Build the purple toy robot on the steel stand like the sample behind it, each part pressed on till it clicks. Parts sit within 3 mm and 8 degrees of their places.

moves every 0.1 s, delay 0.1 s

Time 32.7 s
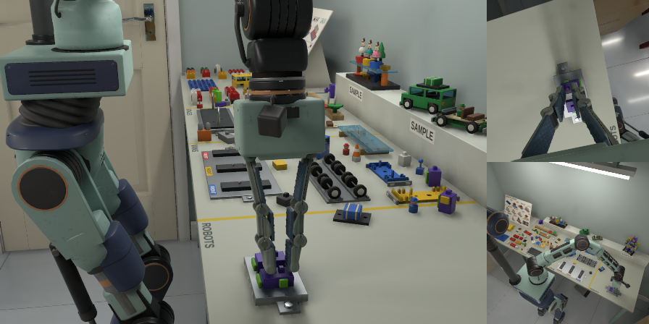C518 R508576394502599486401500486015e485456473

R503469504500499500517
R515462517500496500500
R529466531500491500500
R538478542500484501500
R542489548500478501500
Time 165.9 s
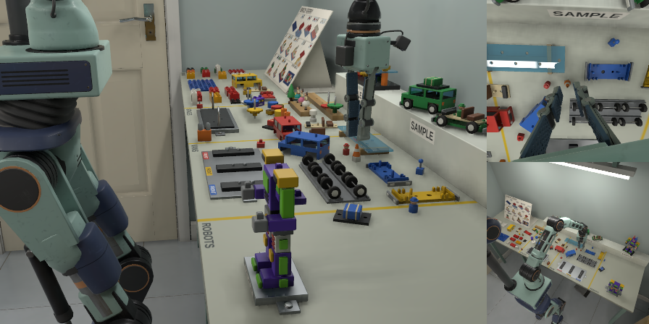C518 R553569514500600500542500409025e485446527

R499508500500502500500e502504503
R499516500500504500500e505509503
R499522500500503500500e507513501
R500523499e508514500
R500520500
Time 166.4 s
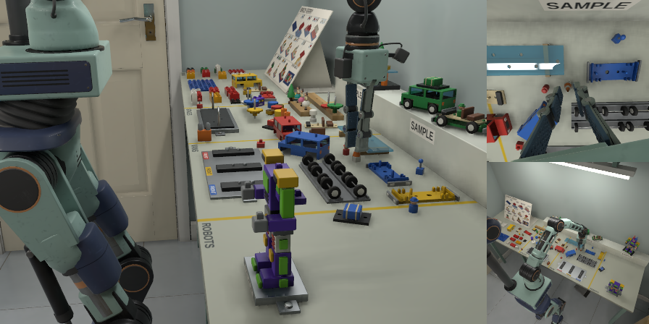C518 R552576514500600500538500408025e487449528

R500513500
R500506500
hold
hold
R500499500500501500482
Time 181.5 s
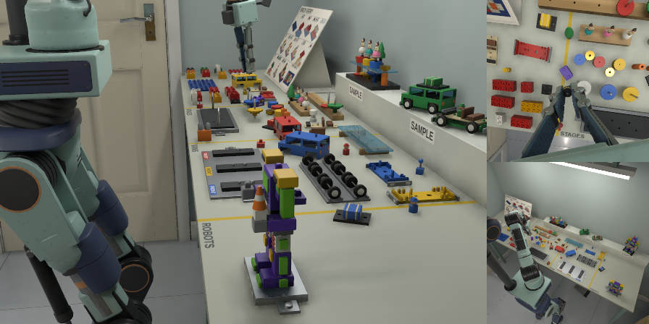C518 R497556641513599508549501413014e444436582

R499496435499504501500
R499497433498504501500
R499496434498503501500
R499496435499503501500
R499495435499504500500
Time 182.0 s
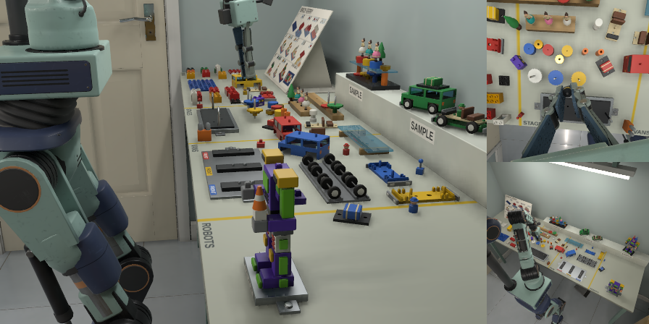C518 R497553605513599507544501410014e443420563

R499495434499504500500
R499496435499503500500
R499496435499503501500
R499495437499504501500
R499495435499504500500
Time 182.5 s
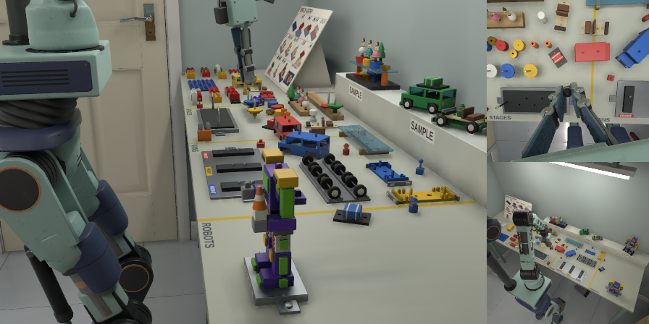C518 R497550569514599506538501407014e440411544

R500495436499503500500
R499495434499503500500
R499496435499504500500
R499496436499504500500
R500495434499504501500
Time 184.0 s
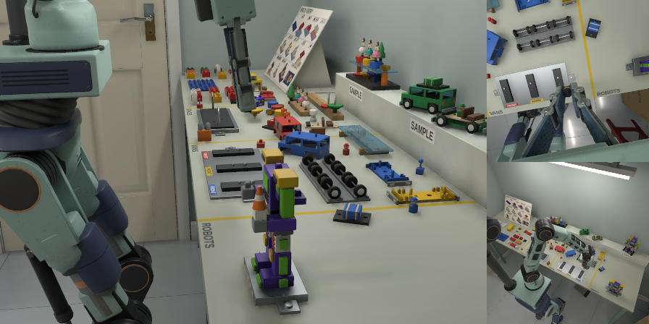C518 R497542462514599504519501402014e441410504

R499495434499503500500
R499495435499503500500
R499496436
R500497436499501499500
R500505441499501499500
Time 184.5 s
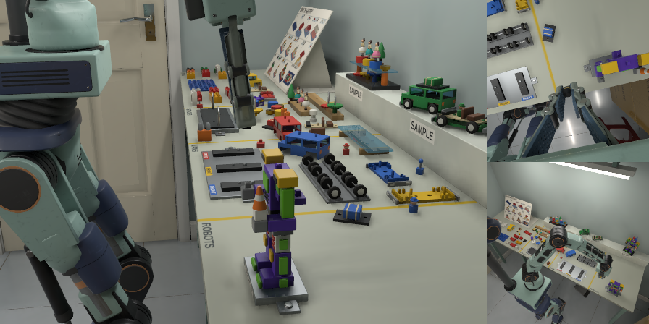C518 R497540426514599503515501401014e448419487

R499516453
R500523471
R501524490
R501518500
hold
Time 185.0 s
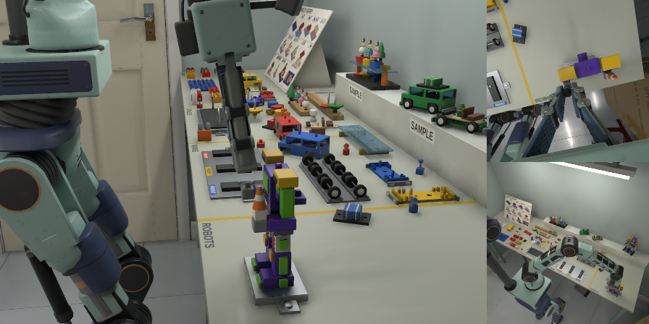C518 R497549408515599503515501401014e452432472

R500501500500501500500
hold
hold
R501501500
R502503500500499500500
R502504500
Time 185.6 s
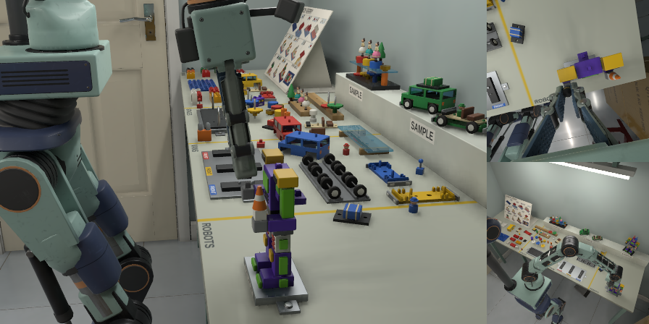C518 R497550408515599502514500401014e453432471

R500505500
R500505500
hold
hold
hold
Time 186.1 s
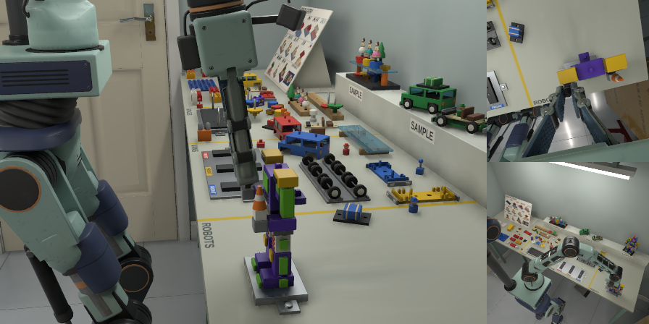C518 R497552408515599503514500401014e453433470

R500503500
R500505500
R500507500
R500506499
R500507499
R501509499
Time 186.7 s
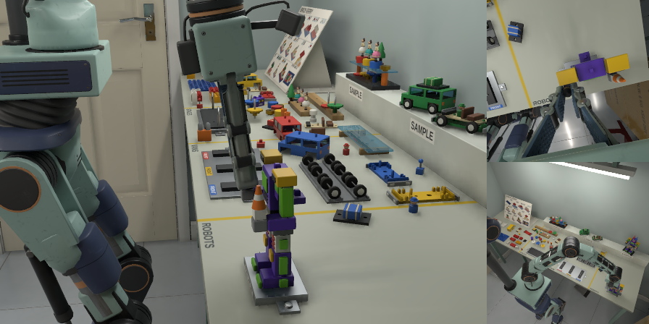C518 R497554408515599503514500401014e453434470

hold
hold
R501504499
R501501499500500501510
R501501499
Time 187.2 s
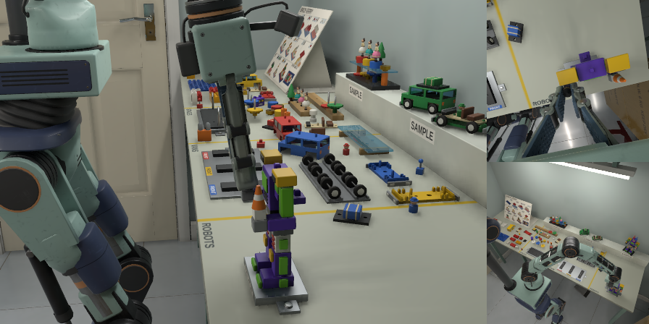C518 R497554408516599502514500401014e453434470

R500501499
hold
R500497500
R500484500
R500469502500500500503
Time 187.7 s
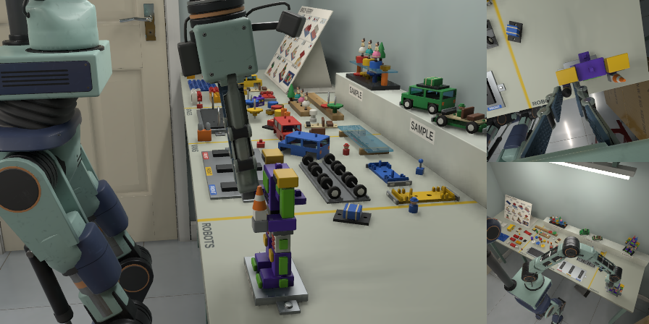C518 R497554408515599502514500401024e453434470

R501465514500501500500
R502472528500504500500e496477528
R503487545500509501500
R505500559500515502500
R505507566501522502500
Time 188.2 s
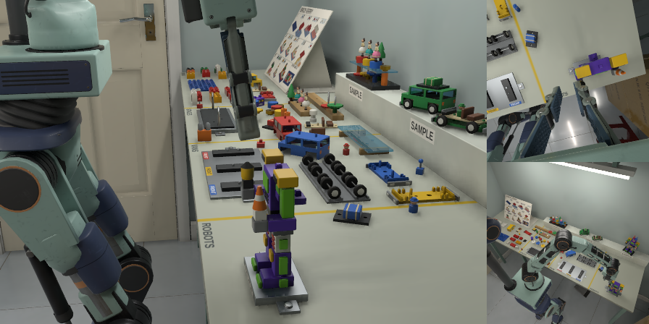C518 R498540420515599501508500400027e450423483

R504509564501526502500
R504510565501528503500
R505510565501529503500
R505509566502530502500
R505509566502531502500
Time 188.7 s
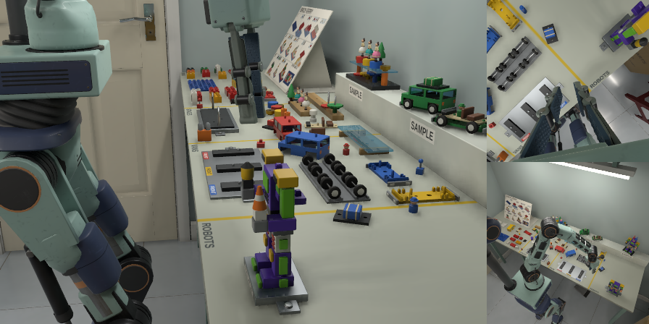C518 R500545456510599495460499408027e451414506

R505509564502530502500
R505510566503529502500
R504510567503530502500
R504510566503530502500e503506541
R505510565503530501500
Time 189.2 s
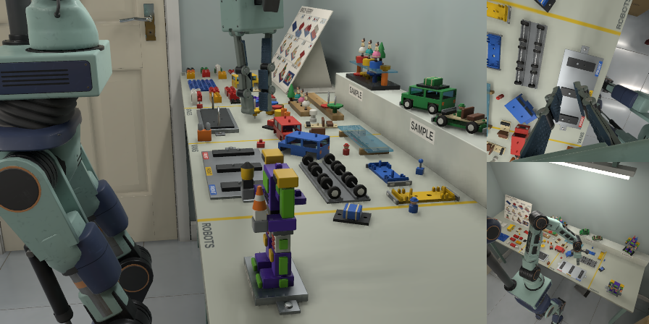C518 R502550492503600495417499445027e452414528

R505510567503530501500
R505510567503528501500
R505512565503526500500
R505522558503520499500
R503531547502513500500
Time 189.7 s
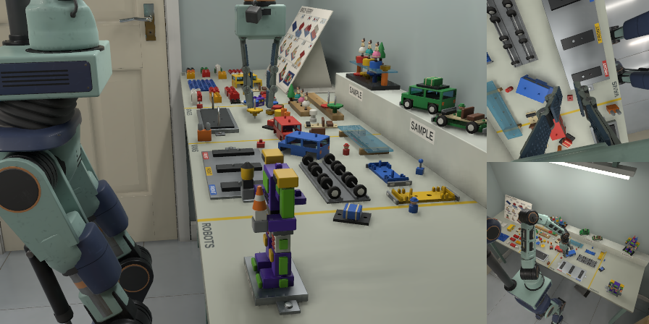C518 R504556528499600498400499495027e451419549

R502532528502507500500
R501525510501503499500
R500514500
hold
R500500500
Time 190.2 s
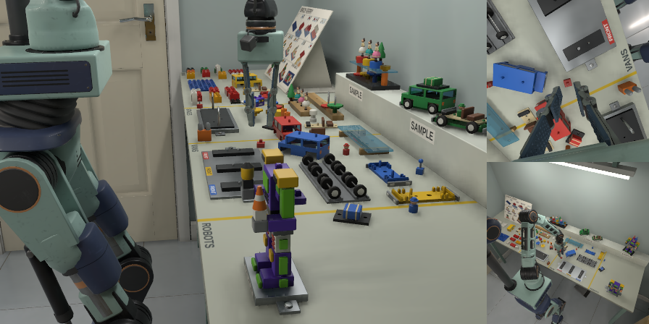C518 R504569541499600499400499508027e458427557

hold
R500502500
R500508500
R501516499
R501521500
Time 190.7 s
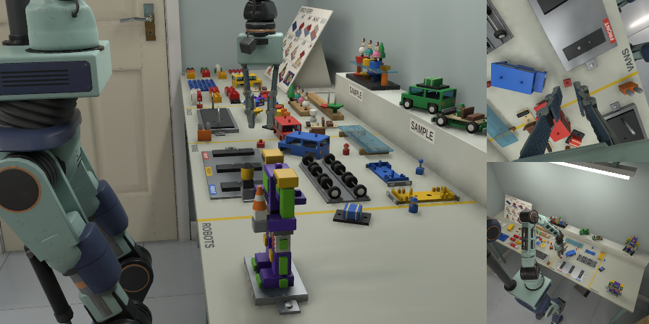C518 R504571541499600500400499508027e459428557

R500522500
R500517500
R500512500
R501506500
R500502500
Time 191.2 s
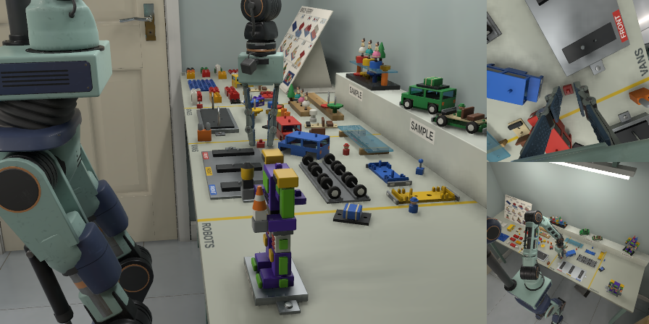C518 R505581541499600500400499508027e466434557

hold
R500499500500500500481
hold
R500500500
hold
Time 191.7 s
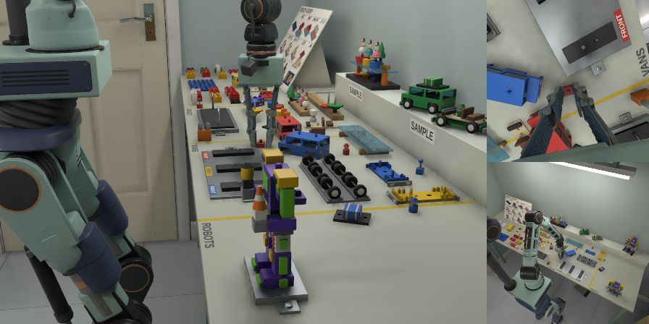C518 R505581541499600500400499508018e467434556

hold
hold
hold
hold
R500485500
R500468499
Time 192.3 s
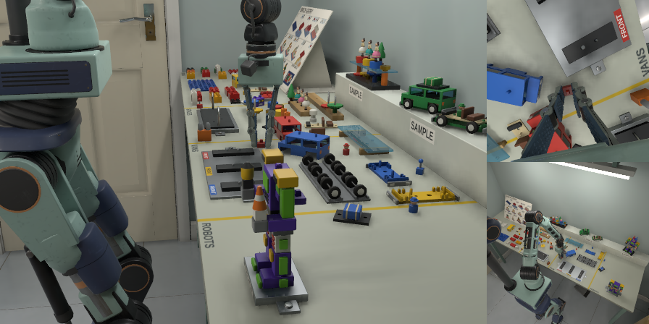C518 R504581541499600500400499508017e467434556

R500454491
R500451479500499501500
R500460461
R500473445500498501500
R500483438500498500500
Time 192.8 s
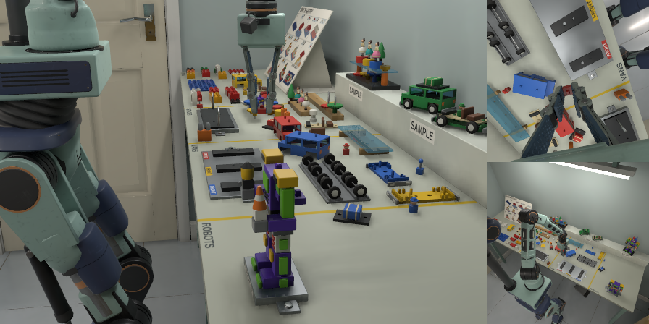C518 R505558529499600501400499506017e454421551

R500488437500497500500
R500489436499497500500e510500474
R501489436499497500500
R500489436499497500500
R500488436499497500500
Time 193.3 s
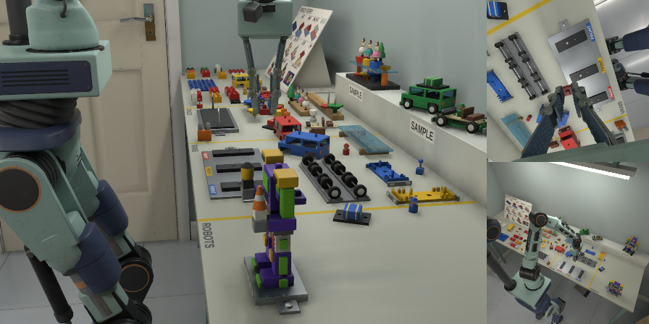C518 R506551494500600501400500501017e458419534

R500488437499497500500
R500489437499497500500
R500489437500497500500
R500489438500497500500
R501489437499497500500
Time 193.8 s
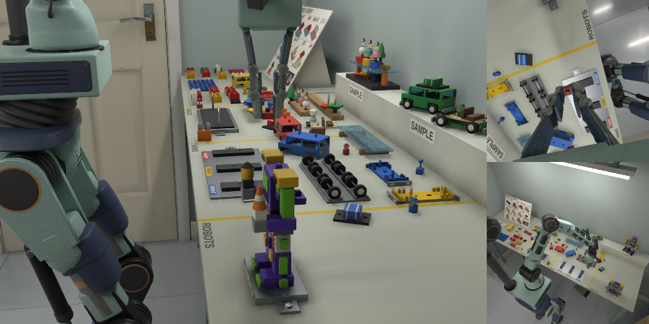C518 R506545459499600501400499495017e464422517

R501489436499496500500
R500489438499496499500
R500488437499497499500e508520464
R500488437499498499500
R501490437499498500500
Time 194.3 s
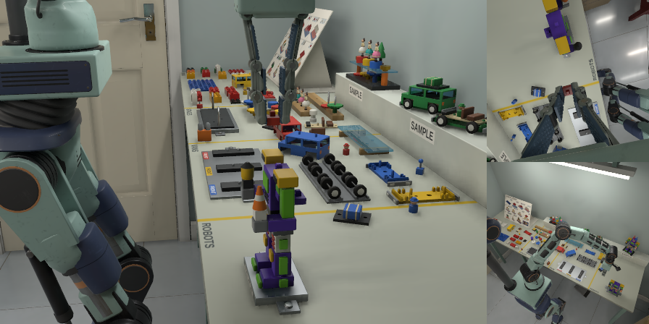C518 R507538424499600501401500489017e469431497

R500495440500498500500
R500502445
R501512464499499499500
R501517485
R502512496
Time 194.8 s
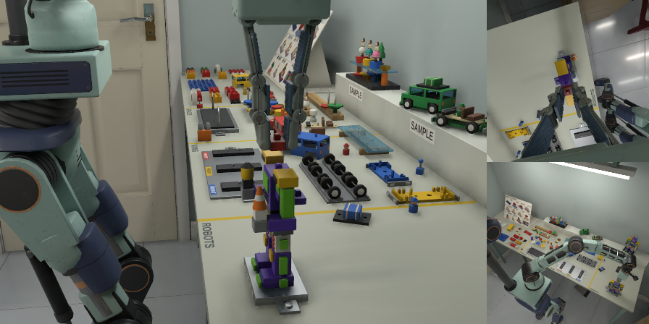C518 R507540398499600502401499486017e470447474

hold
hold
hold
hold
R500501501
R500503501
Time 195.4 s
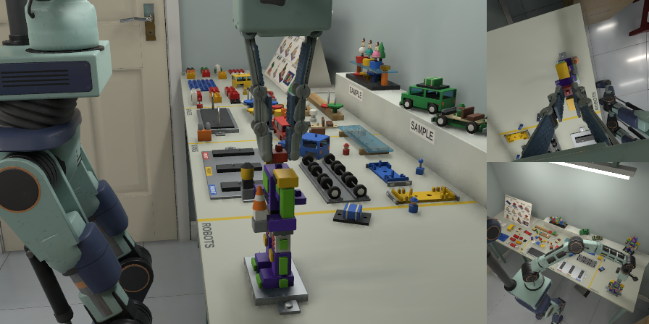C518 R507542398500600500401500486017e471449474

R500504500
R500505500
R500504500
hold
hold
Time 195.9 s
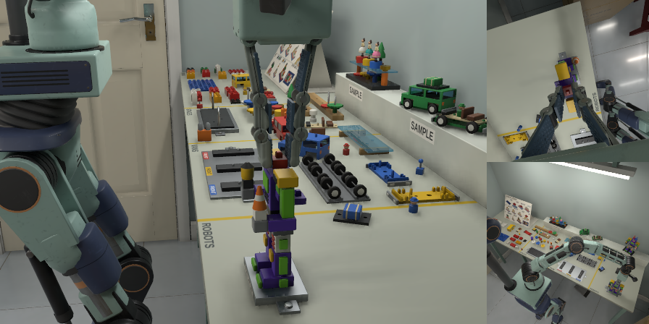C518 R507544398500600501401500486017e471450473

hold
R500501500
R500503500
R500505500
R500506500
R500508500
R500510500
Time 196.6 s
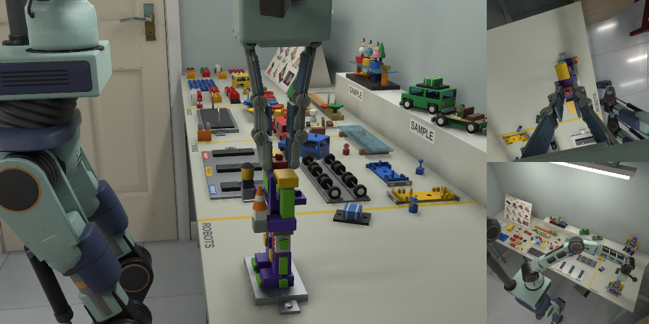C518 R507545398500600500401500486017e471450473

hold
hold
R500505501
R500501501501500500510
R500500500
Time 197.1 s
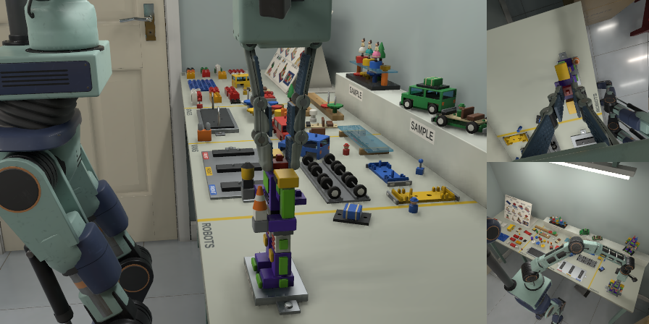C518 R507545398500600500401500486018e471450473

hold
hold
R500497500
R500485500
R499472504500500500513
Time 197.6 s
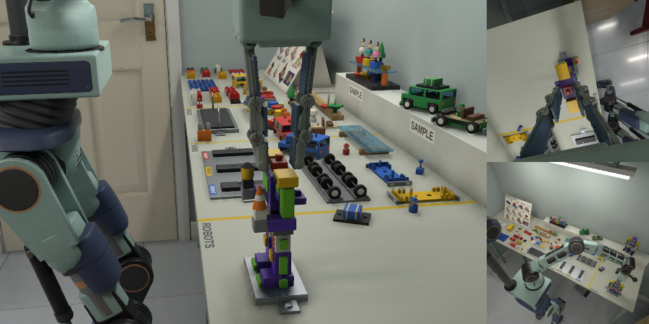C518 R507544398500600501401500486027e471450473

R496473522
R493482541e499465539
R492494556500501500500e498463548
R490504562e493466547
R489509565500501501500e489469545
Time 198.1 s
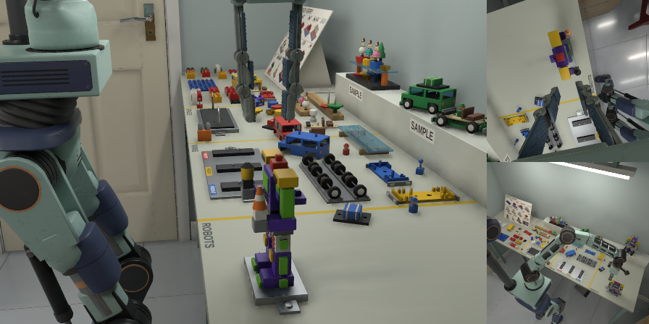C518 R504535417501600500401501487040e469435488

R490509564
R489510565501501501500
R489509564501501501500
R489509565501501501500
R489509565501501501500
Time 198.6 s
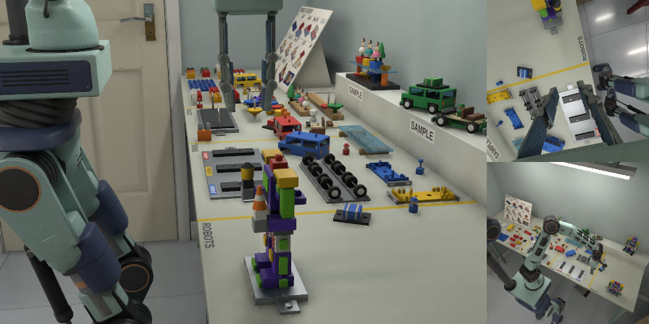C518 R498540452500600500401500488041e460420510

R490509564501502501500
R490509564
R489509564500501500500
R489509564500501500500
R488509563501501501500
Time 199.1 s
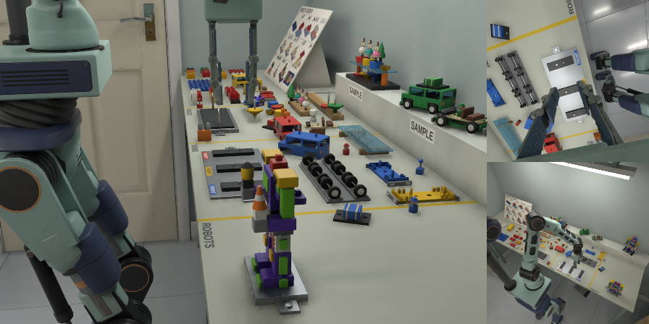C518 R491545488500600499400500491041e447411526

R488510565
R488509564501501500500
R487509565
R487509565501502500500
R486509563e488501523
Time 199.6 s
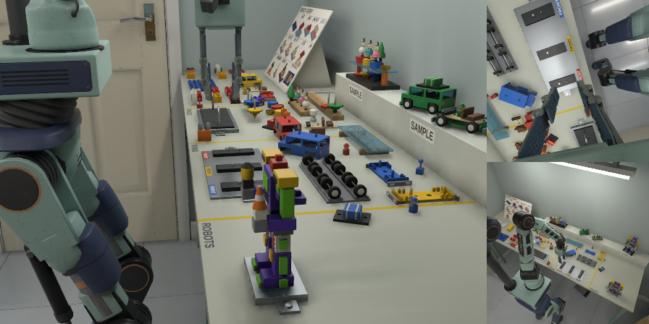C518 R484550523500600499400500492041e436408537

R483509562e487502524
R481510560501501500500
R480520551
R482530537
R490531520
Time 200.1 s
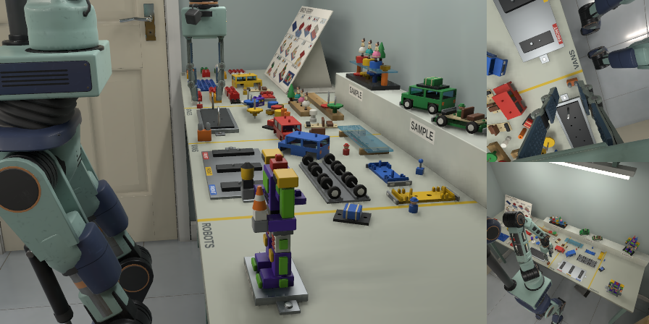C518 R473558554500600499400500494041e431411551

R497526507
R500515501
hold
hold
hold
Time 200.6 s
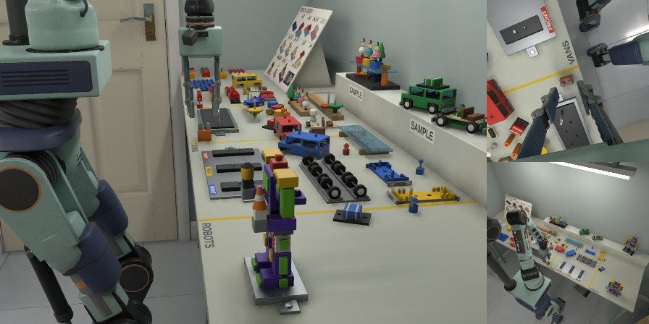C518 R471567557500600500400500494041e439416558

R500509499
R500519499
R501524500500499500500
R501524500
R500520500
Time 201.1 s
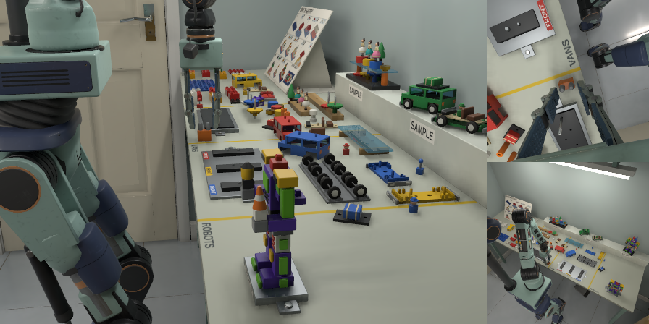C518 R471576557499600499400499493041e447420558

R500513500
R500506501
hold
hold
R500499499501500500479
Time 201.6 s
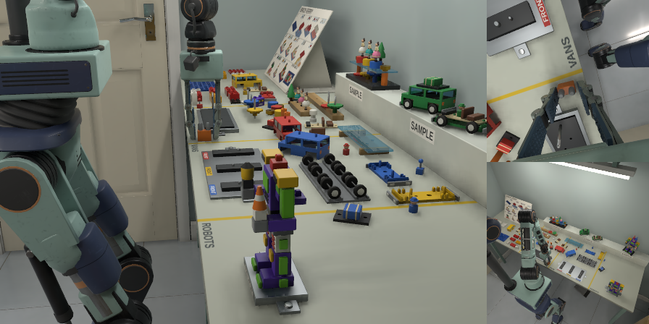C518 R471581557500600500400500493041e455424557

hold
R500500500
hold
hold
hold
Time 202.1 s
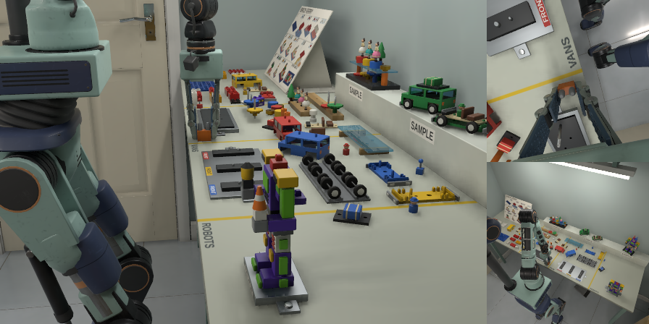C518 R471580557500600501400500493031e456424555

hold
hold
R500485500
R501468498
R502455491499501500500
R505450479499503500500
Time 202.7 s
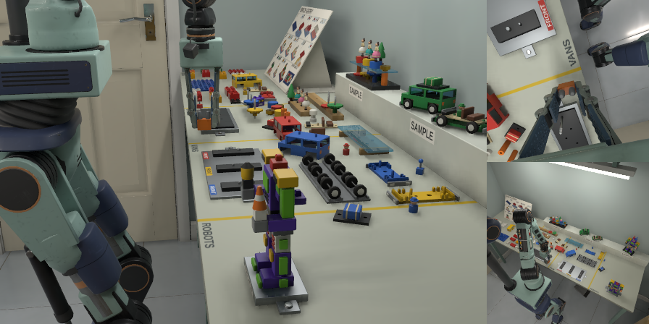C518 R472571556500600501400500493031e447419556

R509460462499506501500
R513475447499509501500
R517484440499513500500
R517488438499516500500
R516489437499518500500
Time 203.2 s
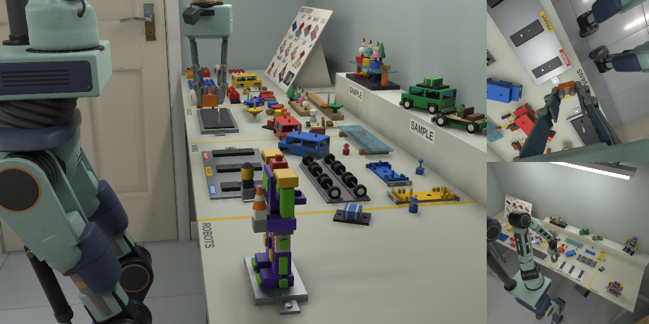C518 R478554532499600501401499511031e434409544

R516490437499519500500
R517489437499519500500
R516489437499519501500
R516489438499519500500
R516489438499519500500
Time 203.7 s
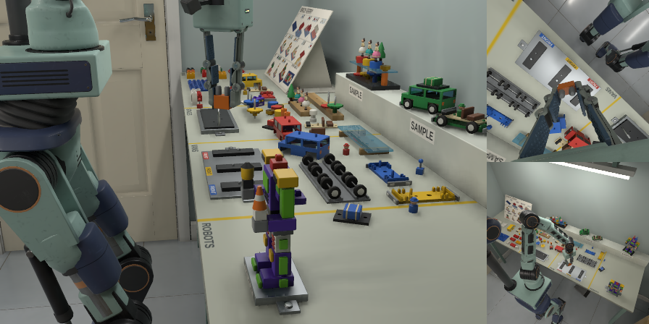C518 R488548498499600502410498545031e444411535

R516489438499519500500
R516490440499519500500
R516489440499519500500
R516489439499519500500
R516489438499519499500e530523476
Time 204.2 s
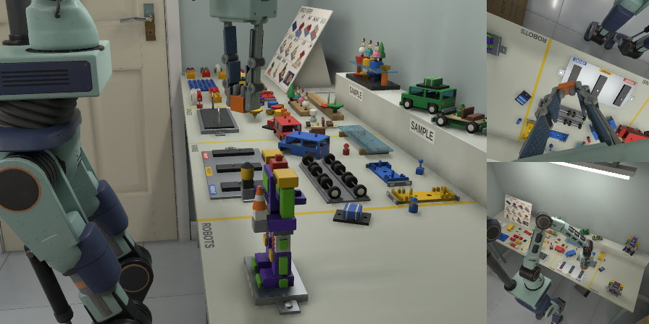C518 R497542464499600502433498574031e460419525

R516489439499518499500e527524473
R517488439499519499500
R516489440499519500500
R516489438499519500500
R516491440499517499500
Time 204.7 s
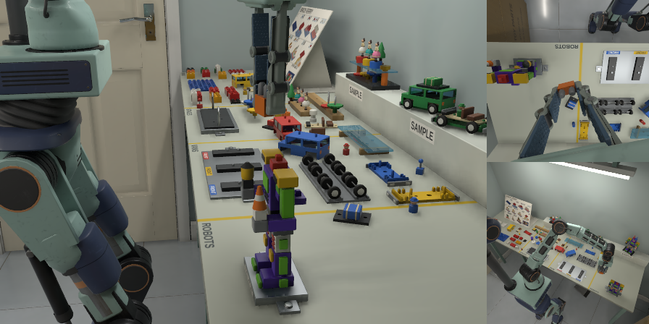C518 R506536431499600502463498593031e475433508

R517495439499514499500
R517503440499512499500
R514521452499508499500
R510535467499504498500
R506535483499502498500
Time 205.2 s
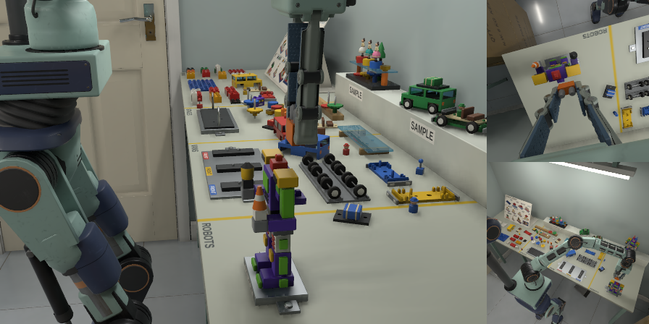C518 R514540401499600502485498599031e478454480

R503526495
R501513501
hold
hold
hold
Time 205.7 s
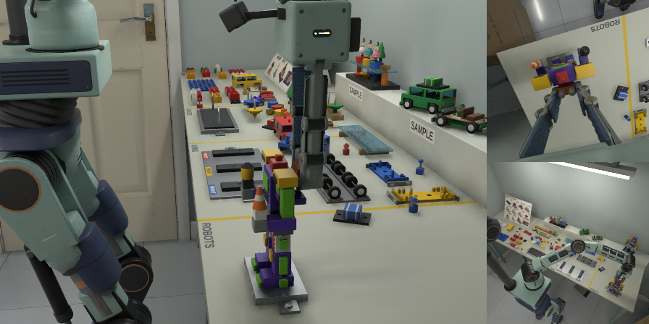C518 R515549399500600501486499599031e479461476

R500500500
R498500500
R497501499
R498503499
R499505500
R500506500
